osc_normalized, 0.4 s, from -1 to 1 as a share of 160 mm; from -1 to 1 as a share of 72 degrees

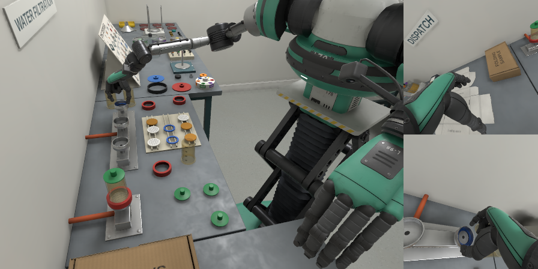R 468 -559 94, 1 -1 -100, 71 -70 2, 33, tips 15 13 124, 15 78 125, 7 44 71, -10 40 63, -22 39 57. L 440 270 287, 1 0 -100, -100 0 -1, 96, tips 15 12 123, 21 -106 124, 4 -106 125, -13 -107 122, -28 -104 102. Camera 714 330 585, -48 -64 -60, -82 57 3

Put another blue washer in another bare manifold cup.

[-0.004, 0.004, 0.035, 0.000, 0.000, 0.007, 0.27, -0.001, -0.014, 0.000, 0.000, 0.011, 0.000, 0.000, 0.000, 0.010, 0.000, 0.000, 0.006, 0.005, 0.000, 0.007, 0.000, 0.000, 0.000, 0.000, 0.000, 0.000, -1.00, 0.000, 0.000, 0.000, 0.000, 0.000, 0.000, 0.000, 0.000, 0.000, 0.000, 0.000, 0.000, 0.000, 0.000, 0.000]
